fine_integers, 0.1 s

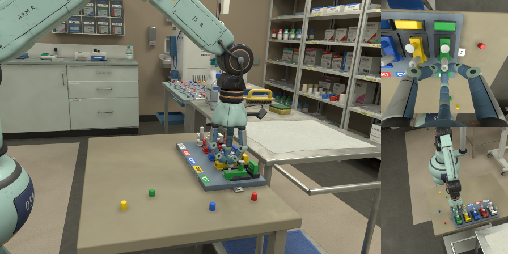R 563 -50 72, -1 -1 -100, -48 -88 1, 9, tips 0 -14 146, 12 7 146, -8 5 146. Base. Camera 262 -757 374, 26 92 -28, 96 -26 4
56346,-4978,7230,30359,-7676,-103,895,0,-1436,14594,1202,705,14593,-785,468,14594,0,0,0

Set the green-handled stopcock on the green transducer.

56204,-4997,7045,30358,-7679,-124,0,0,-356,14089,-165,-11,13814,616,-332,13700,14,3,0
